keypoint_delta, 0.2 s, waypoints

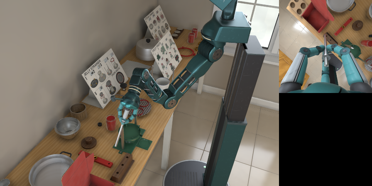R -72 935 988, -31 93 -19, 16 25 95, 5, tips 0 -10 151, 10 6 152, -10 6 152. Base. Camera 2144, 0 61 79, 100 0 0

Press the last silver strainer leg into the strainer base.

R500500500497496486502503515t500522486i472483477m528484477 B498500487
